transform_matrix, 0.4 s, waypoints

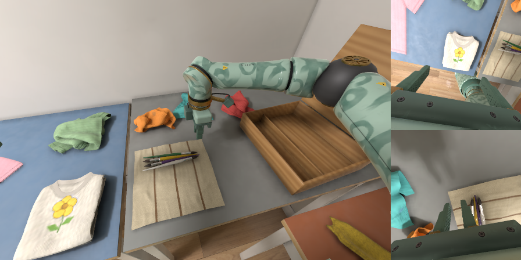R 553 -122 63, 0 2 -100, -100 2 0, 22. L 415 305 275, 0 0 -100, 0 -100 0, 110. Base. Head -14 46. Camera 196 -20 457, 68 -17 -72, -25 -97 0
right matrix: -0.022 -1.000 0.002 0.553 -0.999 0.022 0.023 -0.122 -0.023 -0.001 -1.000 0.063; gripper: 0.022
left matrix: 1.000 0.001 0.004 0.415 0.001 -1.000 -0.002 0.305 0.004 0.002 -1.000 0.275; gripper: 0.110
base: 0.000 0.000 0.000
head: -0.251 0.798

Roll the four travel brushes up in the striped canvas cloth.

right matrix: -0.023 -1.000 0.007 0.556 -1.000 0.023 -0.001 -0.127 0.001 -0.007 -1.000 0.059
left matrix: 0.994 0.032 0.103 0.414 0.046 -0.989 -0.137 0.352 0.097 0.141 -0.985 0.275
head: -0.248 0.799
